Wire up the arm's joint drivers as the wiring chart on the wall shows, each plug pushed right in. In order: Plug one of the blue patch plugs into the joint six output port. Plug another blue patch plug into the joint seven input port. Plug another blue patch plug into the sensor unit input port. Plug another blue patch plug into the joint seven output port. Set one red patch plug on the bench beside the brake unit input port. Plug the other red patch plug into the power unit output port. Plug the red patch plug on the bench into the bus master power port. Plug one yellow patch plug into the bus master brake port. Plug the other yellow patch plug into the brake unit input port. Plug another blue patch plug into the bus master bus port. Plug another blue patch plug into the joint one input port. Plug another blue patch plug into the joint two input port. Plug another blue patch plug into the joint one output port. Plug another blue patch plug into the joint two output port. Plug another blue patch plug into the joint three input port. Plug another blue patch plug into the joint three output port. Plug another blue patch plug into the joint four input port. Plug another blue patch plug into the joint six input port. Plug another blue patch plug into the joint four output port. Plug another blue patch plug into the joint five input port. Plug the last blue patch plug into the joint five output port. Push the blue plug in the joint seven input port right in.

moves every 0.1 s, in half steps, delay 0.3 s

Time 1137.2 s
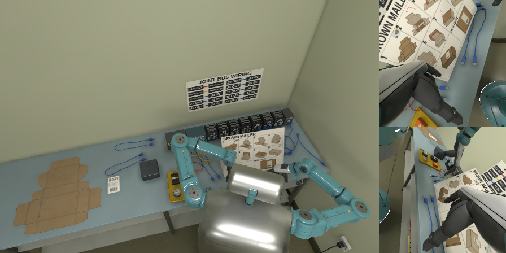C551 R617828413501600501414500550071t515488623i516606624m506543574e682788347 L547833423485591462471460413072t515512623i515394624m507456574e476767435

R496542529496510502500t500513500i500487500 L545536510522478503500t500488500i500513500
R495554538496514502500t500512500i500487500 L560548513529470508500t500489500i500511500
R494564543496518502500t500512500i500487500 L572554516534464511500t500487500i500512500
R493566544497518505500t500514500i500487500 L576556517532462513500t500485500i500512500
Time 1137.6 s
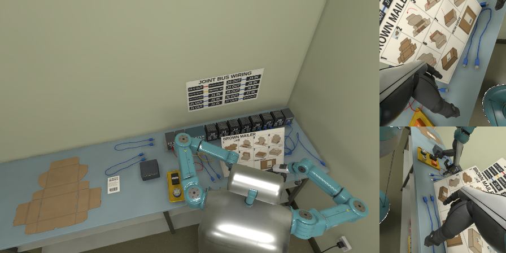C551 R616832415500600500415500553058t516497624i516596625m506543574e681790349 L551836424486594467477465409053t515498625i515404626m507456574e482768437

R494564540497518505500t500512500i500487500 L572552519531462512500i500511500
R495558535498516503500t500510500i500488500 L562544519524464512500t500491500i500512500
R495546531499512502500t500509500i500496500 L549532520517468510500t500501500i500502500
R497532522499508502500i500496500 L533520519511478505500t501494499i501508499m500500499e546532476
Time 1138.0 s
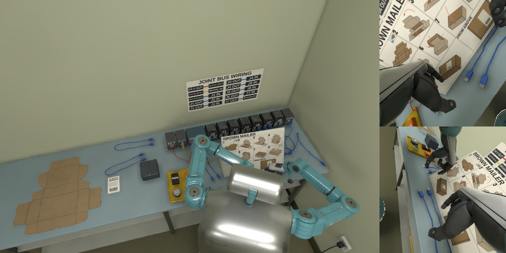C551 R615845424497600496422500562035t515512624i516581625m506543574e677797354 L565847428484598485503485401032t515484625i515418625m507456574e508775437

R498520513499506502500t500503500 L518512513505486503500t500499500i500504500m500500501e519526487
Ri500498500 L507506507t500497499i500505499m499500500e506514495
Rt500506499i500492499m500500499 Lt500491498i500510498m500500498
R500500500t500502500i500498500m500500501 Lt500499500i500501500m499500500
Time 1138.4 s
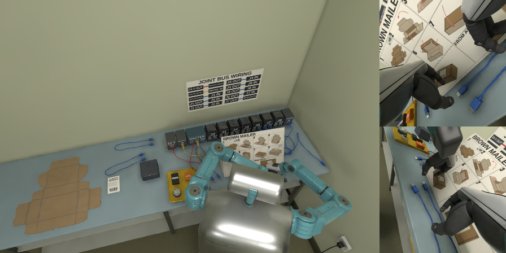C551 R614855431495600494428500569019t515523625i516571625m506543574e673803358 L576854433479598494526499403021t515478624i515427625m507456574e526783430

Rt500509498i500492498m500500498 Lt500494499i500506499m500500499
Rt500498500i500503500m500500501 Lt499504501i499496501m500500502
Lt500503501
Ri499505501 L500504500
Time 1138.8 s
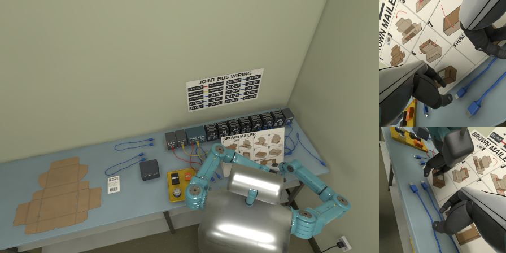C551 R613856431494600494429500570012t515527624i516565625m506543574e673803358 L577855434479597494529500404010t516471623i516436624m506456573e527785430

L502512501e497516498
L503526502501500498500t500501500e497532493
L505538506e495542489
L505542506e496546488
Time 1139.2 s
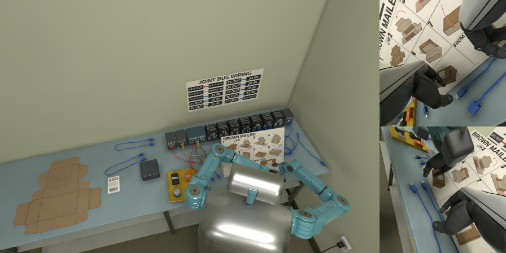C551 R613856431494600494429500570014t515526624i516568625m506543574e673803358 L576856434479597494529500404015t515474624i515432625m506456574e527785430

L503540502e495546487
L502534501e495540487
L502526501e495530489
L500518500e496522492
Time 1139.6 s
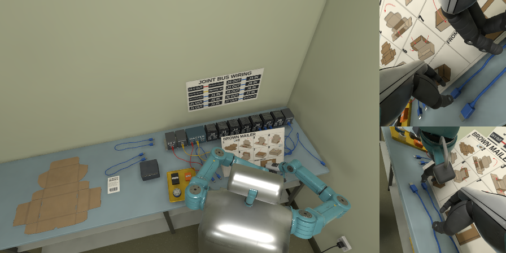C551 R613856431494600494429500570015t515525624i515569625m506543574e673803358 L577863435479598494529500404016t515475624i515432625m506456574e527793427

L500512500e495518494
L500508500
hold
hold
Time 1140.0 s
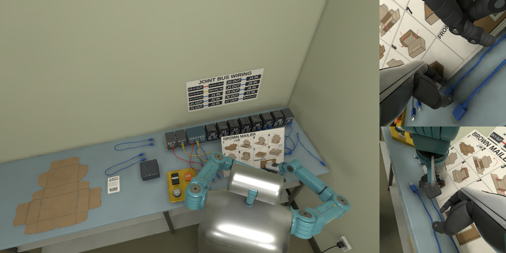C551 R613856431494600494429500570015t515525624i515569625m506543574e673803358 L578868435479598494529500404016t515475624i515432625m506456574e526800425

hold
Lt500495500i500504500
hold
Lt500495500
Lt500496500i500504500
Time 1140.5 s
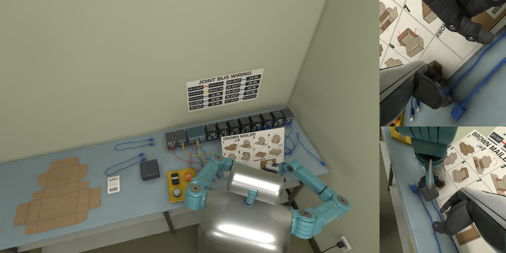C551 R613856431494600494429500570015t515525624i515569625m506543574e673803358 L578870435479598494529500404016t515475624i515432625m506456574e526802424

Lt500496500i500504500
Lt500496500
Lt500496500i501504500
Lt499500500i500501500
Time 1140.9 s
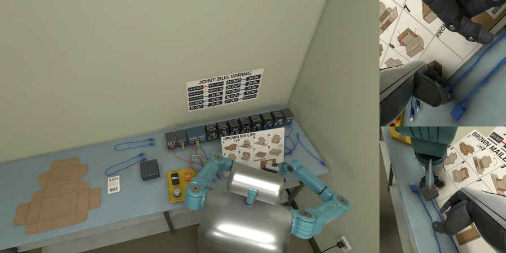C551 R613856431494600494429500570015t515525624i515569625m506543574e673803358 L578869435479598494529500404008t515469624i515437625m506456574e526802424

Lt500494498i501506498m500500499
Lt501487495i502513495m500500497
Lt502482493i503517493
Lt502483494i503516494m500500497
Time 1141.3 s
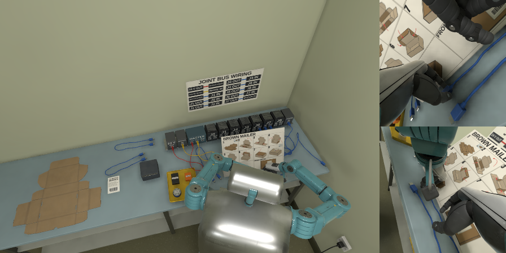C551 R613856431494600494429500570015t515525624i515569625m506543574e673803358 L578869435479598494529500404005t515468625i516439626m506456574e526802424

R500498500 L500498500m500500497
R500492500 L500492500m500500497e496506499
R500482500 L500482500m500500497e490508500
R500474500 L500472500500504497500e489502505
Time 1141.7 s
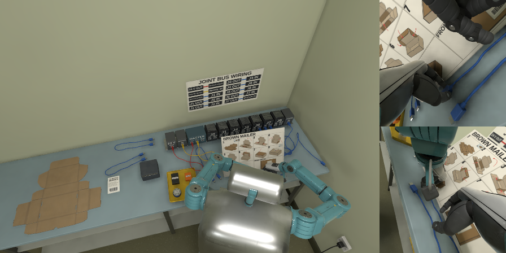C551 R613856431494600494429500570015t515525624i515569625m506543574e673803358 L578869435479598494529500404002t515466624i516440625m506456571e526802424

R500472500 L503456502501510496500m500500497e487478515
R500474500 L507438505502520494500e485458524
R497482498499502502500 L511428505501530491500e476452530
R491494496495506504500 L514424512501536488500m500500497e465450532
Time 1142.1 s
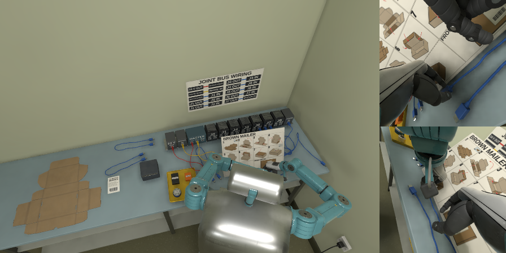C551 R613852431494600494429500570015t515525624i515569625m506543574e673802358 L578865435481598494527500404002t515466624i517440625m506456568e524803425

R477506491491512509500 L515428520500538486500e460452528
R460518484488520514500 L515434528500534486500e458456524
R446528479487528518500 L513448534499528487500t503483494m500499498
R436532479485534521500 L509462539498520489500
